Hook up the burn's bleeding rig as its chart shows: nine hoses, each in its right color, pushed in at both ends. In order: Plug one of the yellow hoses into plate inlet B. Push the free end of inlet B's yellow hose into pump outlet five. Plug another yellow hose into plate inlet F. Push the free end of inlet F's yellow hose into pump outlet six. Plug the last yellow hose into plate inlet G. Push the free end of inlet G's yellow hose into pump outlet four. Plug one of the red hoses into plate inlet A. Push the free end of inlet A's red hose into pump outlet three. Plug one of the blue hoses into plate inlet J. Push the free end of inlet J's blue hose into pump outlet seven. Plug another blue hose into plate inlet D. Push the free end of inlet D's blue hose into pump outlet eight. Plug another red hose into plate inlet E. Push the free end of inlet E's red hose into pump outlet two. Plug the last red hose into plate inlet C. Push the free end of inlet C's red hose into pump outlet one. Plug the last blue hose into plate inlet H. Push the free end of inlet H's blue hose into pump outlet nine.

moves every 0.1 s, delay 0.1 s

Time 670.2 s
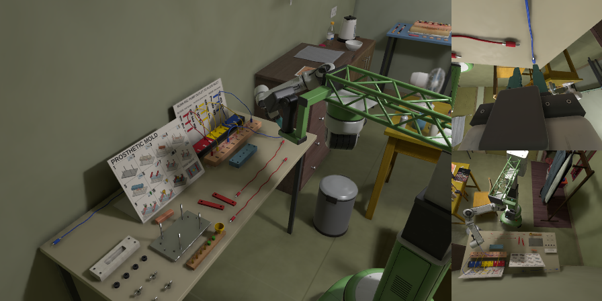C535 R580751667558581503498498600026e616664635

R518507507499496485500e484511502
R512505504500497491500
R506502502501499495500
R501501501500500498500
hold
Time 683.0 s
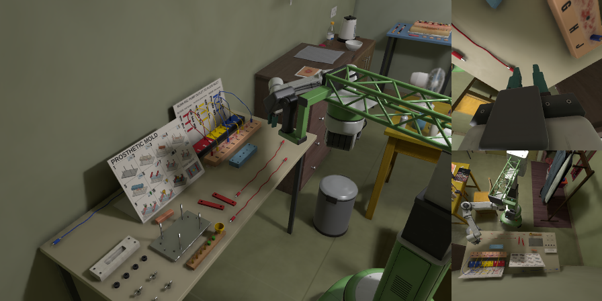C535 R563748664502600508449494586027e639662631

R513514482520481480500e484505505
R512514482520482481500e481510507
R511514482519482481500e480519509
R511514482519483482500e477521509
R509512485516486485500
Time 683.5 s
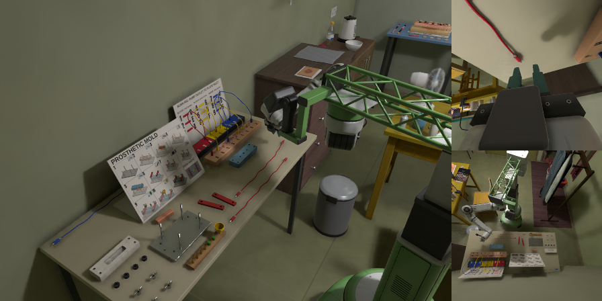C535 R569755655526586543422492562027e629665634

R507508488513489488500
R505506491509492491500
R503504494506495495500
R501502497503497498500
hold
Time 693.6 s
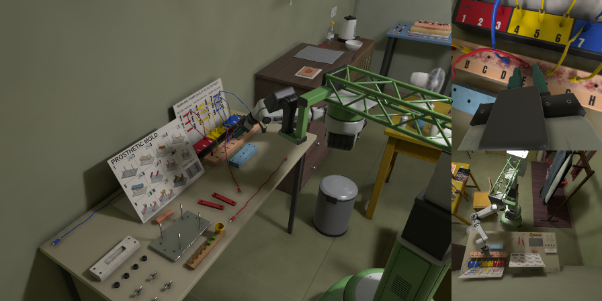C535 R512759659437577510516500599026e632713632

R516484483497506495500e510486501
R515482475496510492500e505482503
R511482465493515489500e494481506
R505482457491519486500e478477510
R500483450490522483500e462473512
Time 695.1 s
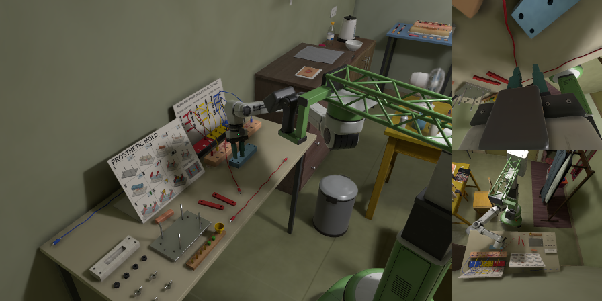C535 R515750590511592463591506541026e593699634

R495520459475513489500
R496517465479511491500e497532490
R497513472484509493500e500524492
R498509481489506495500
R499506488493504497500
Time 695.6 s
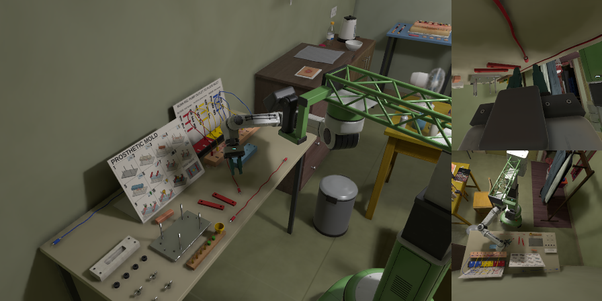C535 R513759571514568428598501520026e589717629

R499503494496502499500
hold
hold
hold
R502502496500500500496
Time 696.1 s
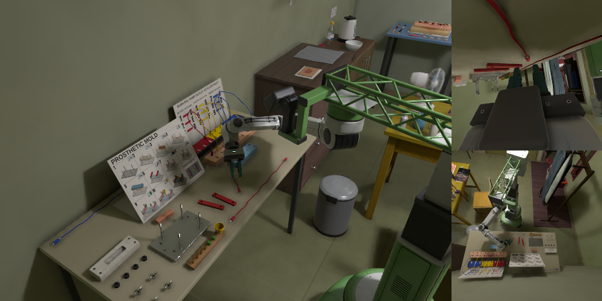C535 R512760569513564424598500518026e589720628

R503505490
R504510482500499500500
R506513478
R505514480
R504514486
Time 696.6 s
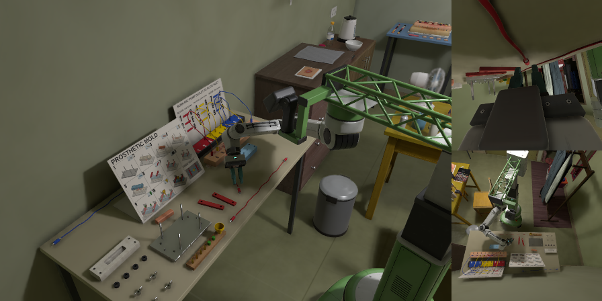C535 R515765561514564425598500518022e590724626

R502511492
R501507496
hold
hold
R500500500500500500478
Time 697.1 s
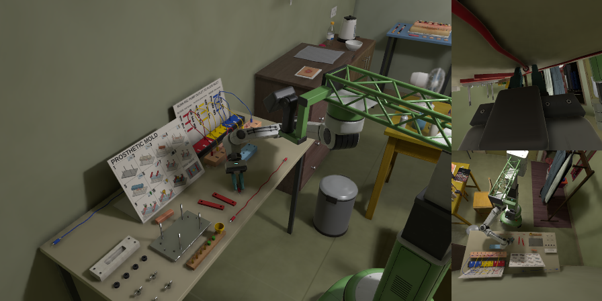C535 R515769558514564424598500518022e590727625

hold
hold
hold
hold
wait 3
R500496500501500500500
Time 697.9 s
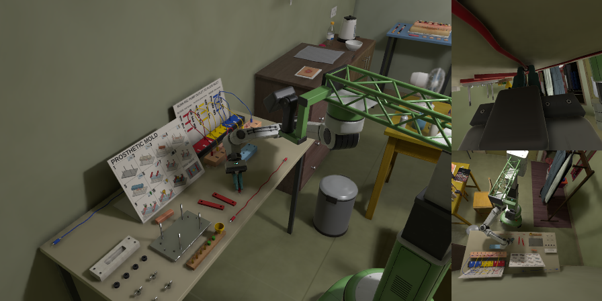C535 R515769558514564424598500518011e590727625

R500492500502500501500
R500488501506499502500e497484507
R499484501511499502500
R498480501517500503500
R498477501522500505500
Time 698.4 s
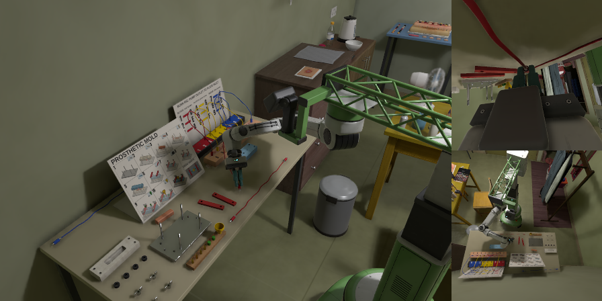C535 R515764558513573433598500519011e588721627

R499477501527500506500
R499478500530499507500
R498479500532499507500
R498479500532499507500
R498480499532499507500
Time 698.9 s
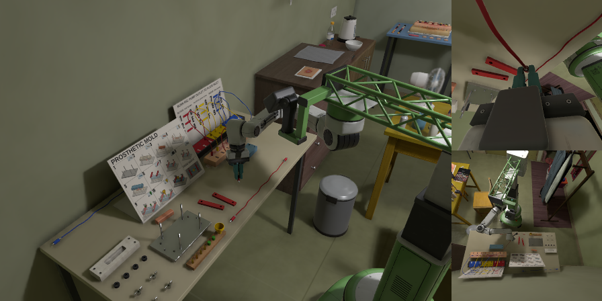C535 R514752559503598481598501521011e577697630

R498481500532500507500e458453476
R496483505530499507500e462458473
R492483511528497507500e469465474
R488485521525496506500e480472480
R484486530522494506500e491477487
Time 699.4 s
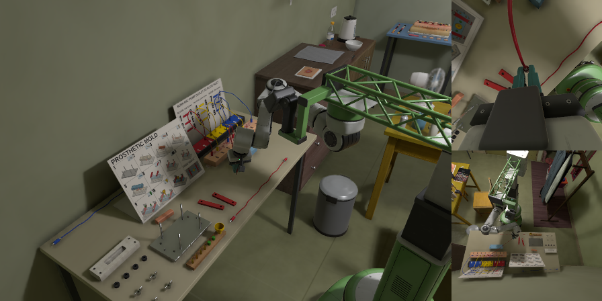C535 R511742562490593536597501525010e557674618

R479489540518492505500e503484498
R475491548514491505500e515489509
R473495555510490504500e524493516
R472498557507488503500e528496518
R472502556504489501500e528499518
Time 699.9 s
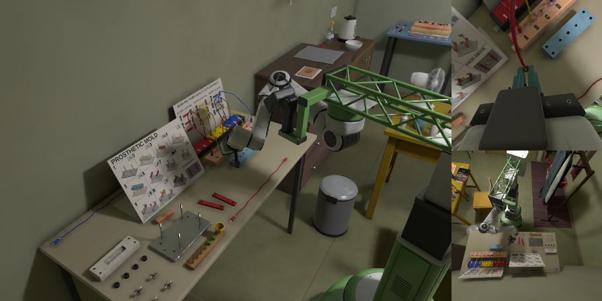C535 R499738587474578557592500540010e561665618

R472505555502490501500e526502516
R471507554501492501500e520507513
R471509552500493500500e514511510
R471512548e506513506
R472513546e500514503
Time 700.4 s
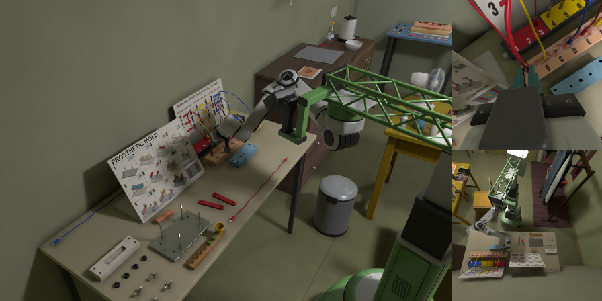C535 R483742616466576555584499554011e572667626

R473514542500499501500e496515501
R475516538e492518499
R477517533e491518498
R480516528e490518497
R486514522e491516497
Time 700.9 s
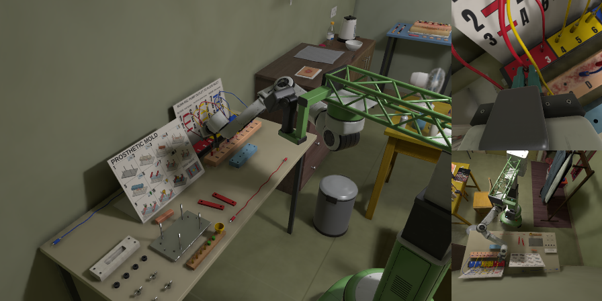C535 R470749636465576555584500554011e569675626

R490513515e495511498
R493509509e495509498
R496506505
R498503502
hold
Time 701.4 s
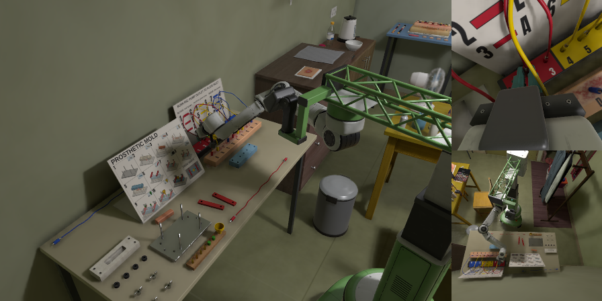C535 R465755644464576555584500555011e566681625

hold
hold
hold
hold
R499500502
R498502505
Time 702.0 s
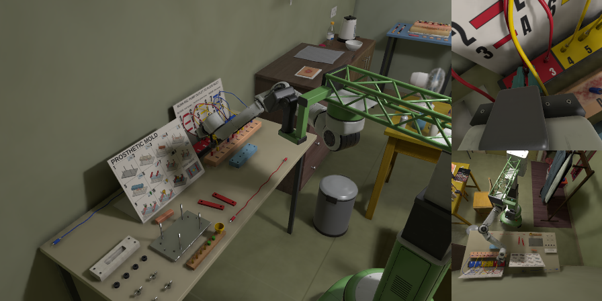C535 R465755644464576554584500555011e566681625

R497503506
R497504506
R497505505
R498506502
R499505501
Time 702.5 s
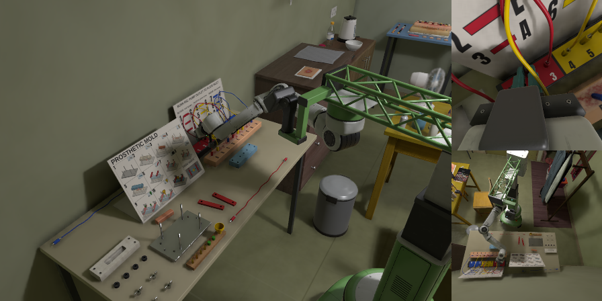C535 R463757647464576554584500555011e565684624

R500504501
hold
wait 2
R501501499500500500507
R502501499
R502501498
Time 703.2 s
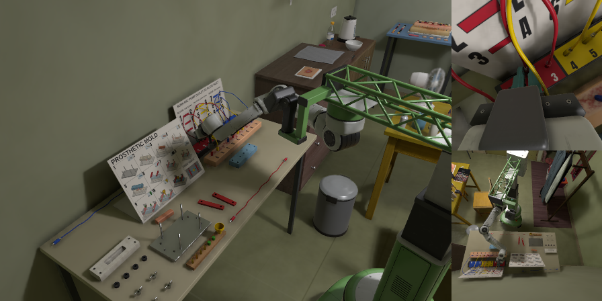C535 R463758647464576555584500555011e565685624

R503501497
R504501495
R505502494
R505503493e501496501
R504504494
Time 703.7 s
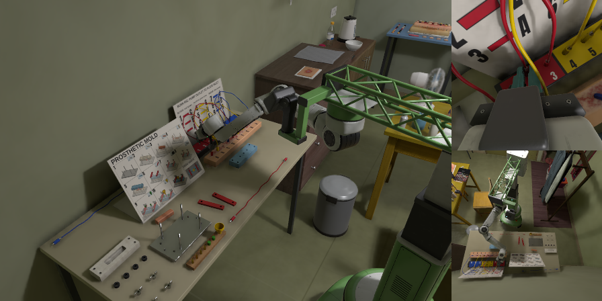C535 R464758646463575555584500555012e566685625

hold
hold
hold
hold
hold
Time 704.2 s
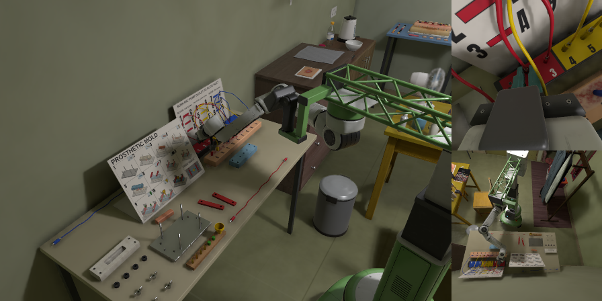C535 R465758645464575555584500555012e566684625

hold
hold
hold
hold
R502508499498500498490
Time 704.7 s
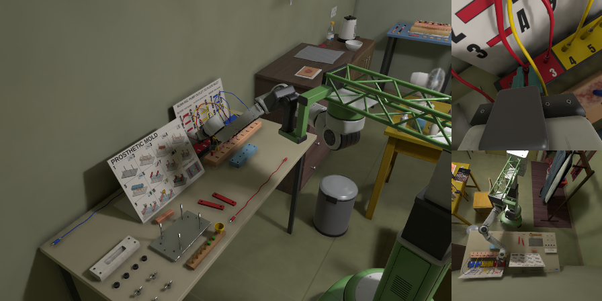C535 R465758645464575555584500555012e566684625

R502513499497500497500
R503517499497500497500
R504521499497500497500
R504522499
R504521499
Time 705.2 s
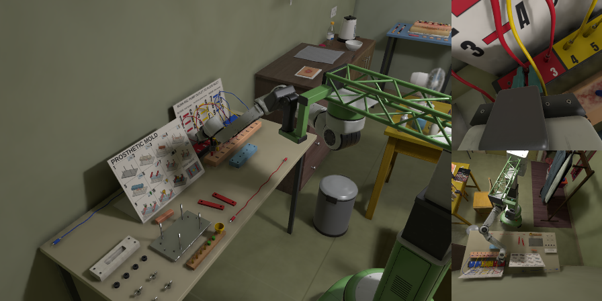C535 R465761645464576554584500555012e565686624

hold
hold
R503515500
R502509500497501498500e497500499
R501502501499501499500e498497499
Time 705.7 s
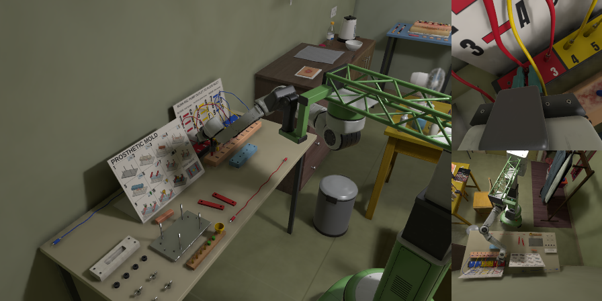C535 R465761645464576554583500555012e565686624

R500497501500500500500e500496501
R500496501
hold
hold
R500497501501500501515
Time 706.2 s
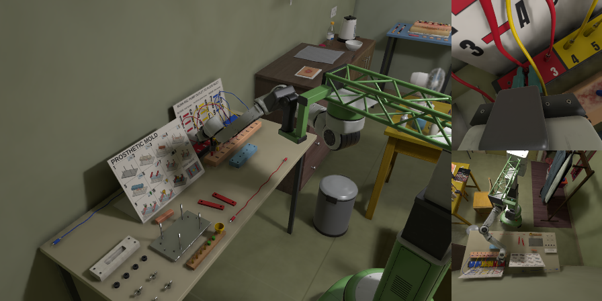C535 R465761645465577554584500555011e565685624

hold
R502494497
R505490492501501500500
R510487484
R514480478500500500500e509481504
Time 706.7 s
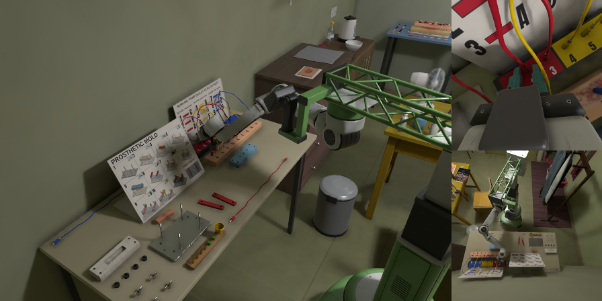C535 R466759643464576554584500555026e566684625

R518470471e511473504
R521463465e512470503
R525460461e513468502
R527462458e511470500
R529468457499500499500e509472498
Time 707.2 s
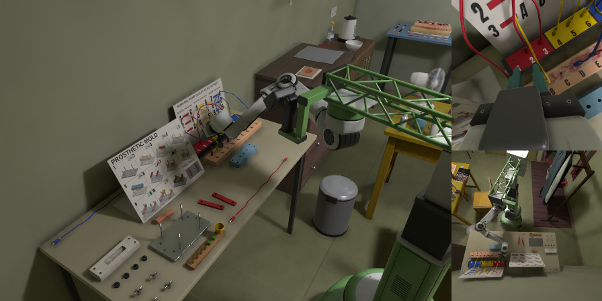C535 R476742627464576554584500555026e572670627

R532477457498499497500e509475498
R535488462495496493500e513480500
R538497469492493490500e518488504
R540504479488491485500e526505512
R541507488485488481500e532508514
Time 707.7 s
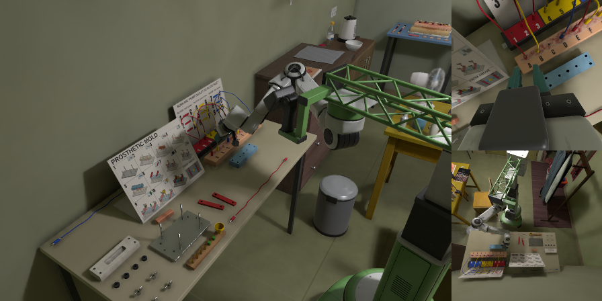C535 R494732606468582547580497560026e580659627

R541509496482486478500
R541508501481485476500
R540509503480484475500
R540509503480483475500
R540510503482482476500
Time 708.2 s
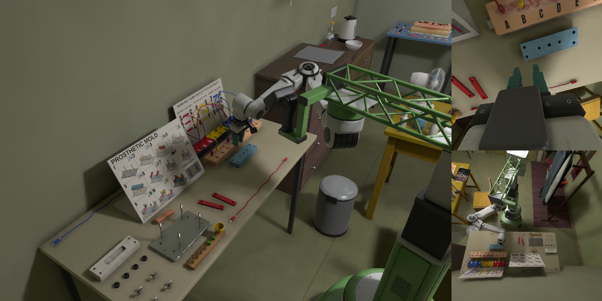C535 R516736604497599513559491580026e595661632

R539511504485481477500
R539513505490478477500e493506500
R538516505494475478500e487499497
R537518505498473480500e486500497
R536519505501471482500e487504498
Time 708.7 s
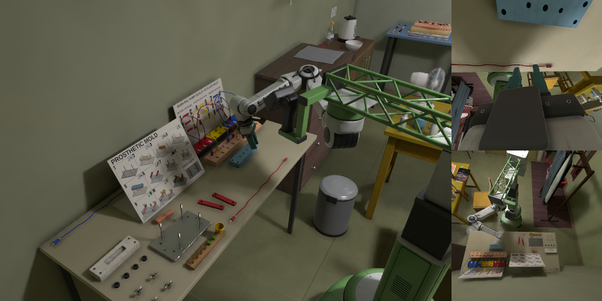C535 R537743606538593498521494598026e594664633

R536520505502470483500
R535521505503470483500e485504497
R534520505503470484500e484503496
R531518503503472485500e481498494
R527516503503476487500e479495492
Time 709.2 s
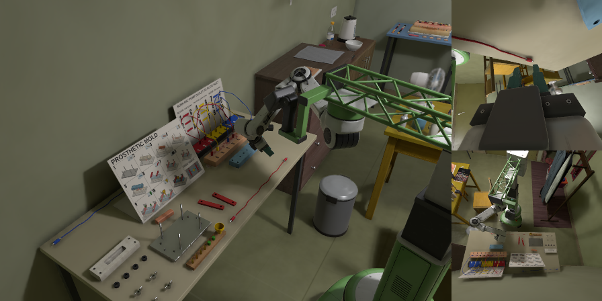C535 R557754609558576528463493593026e587667632

R521513502502480490500e482500493
R515509502501486493500
R510506501501492495500
R505503500
R501501499500499500500
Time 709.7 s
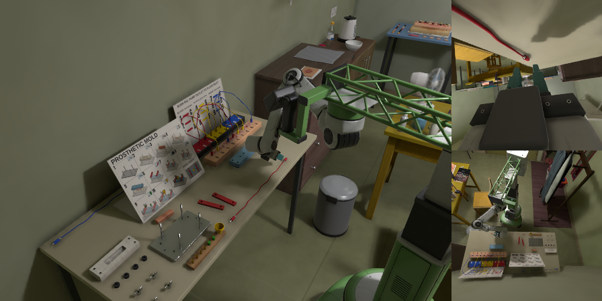C535 R567760610558565549436499577026e579667629

hold
hold
R503501502500500500497
R507503505
R512507509500501500500
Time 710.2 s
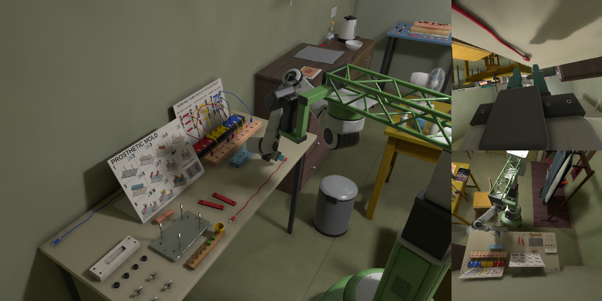C535 R568760610557564551434500575026e580668630

R516510512
R516511513500501500500
R514512512
R510512509
R506511505
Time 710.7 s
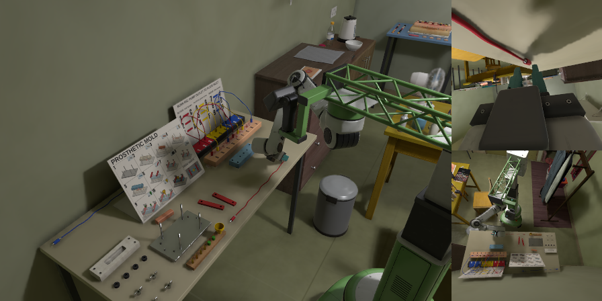C535 R576766616558564550435500576023e587671633

R503508502
R501505501500500500500
hold
hold
R500500500500500500477
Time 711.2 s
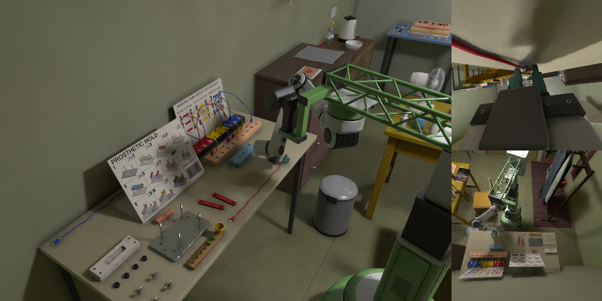C535 R577770618559564549435500576024e588674633

hold
hold
hold
hold
hold
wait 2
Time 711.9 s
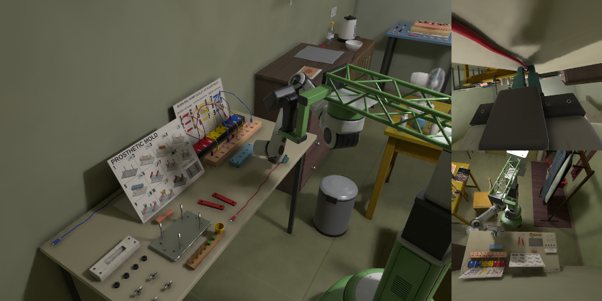C535 R577770618559564549435500576011e588674633

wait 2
R500497502499500501500
R500492504499501502500
R499487511497502505500
R498483519494504509500e535471502
R498479529490506514500e561472503
